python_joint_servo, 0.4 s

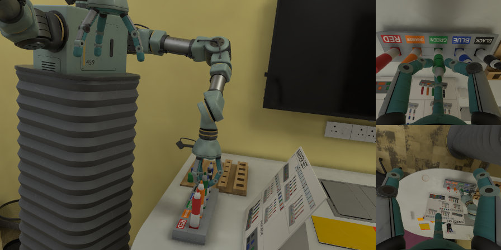R joints 113 52 -80 119 -114 135 112, 377 -243 516, 0 0 -100, 0 100 0, 142, tips 0 -82 147, 71 41 147, -71 41 147. L joints 91 14 -132 88 -104 57 -161, 498 97 125, 1 2 -100, -78 63 1, 27, tips 0 22 146, 17 -10 146, -18 -11 146. Torso joints 485. Base. Camera 957 -818 534, -50 84 -21, 85 52 9
right.servo_j([1.972, 0.902, -1.398, 2.080, -1.985, 2.363, 1.956])
right.gripper.move(0.142)
right.move_thumb(0.000, -0.082, 0.147)
right.move_index(0.071, 0.041, 0.147)
right.move_middle(-0.071, 0.041, 0.147)
left.servo_j([1.588, 0.247, -2.302, 1.538, -1.807, 1.002, -2.808])
left.gripper.move(0.027)
left.move_thumb(0.000, 0.022, 0.146)
left.move_index(0.017, -0.010, 0.146)
left.move_middle(-0.018, -0.011, 0.146)
torso.move(0.485)
base.move(0.000, 0.000, 0.000)

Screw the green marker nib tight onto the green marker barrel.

left.servo_j([1.548, 0.289, -2.220, 1.535, -1.862, 1.074, -1.956])
left.gripper.move(0.031)
left.move_thumb(0.000, 0.024, 0.146)
left.move_index(0.021, -0.012, 0.147)
left.move_middle(-0.020, -0.011, 0.146)
